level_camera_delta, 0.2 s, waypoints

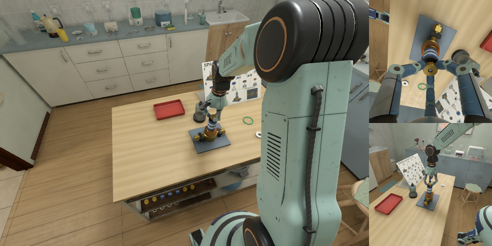R 142 562 500, 1 100 0, -14 0 99, 24, tips 0 -20 146, 17 10 145, -17 10 145. Base. Camera 1553, 0 77 63, 100 0 0

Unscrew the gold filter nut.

R501499500499440500485t500508496i490493494m511494494 B500500500
